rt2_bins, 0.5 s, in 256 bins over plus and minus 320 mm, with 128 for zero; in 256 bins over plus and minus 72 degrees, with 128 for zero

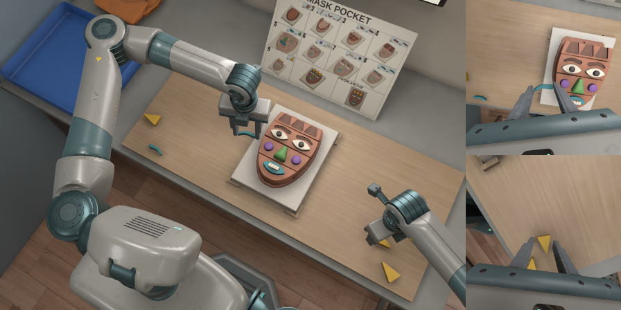R 452 -343 54, 0 0 -100, 84 -54 0, 50. L 516 109 146, -1 1 -100, 31 -95 -1, 53. Base. Camera 66 -211 1264, 30 26 -92, 51 -86 -8

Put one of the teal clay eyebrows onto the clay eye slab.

0 128 128 128 128 128 128 155 152 106 120 128 128 104 158 128 128 128
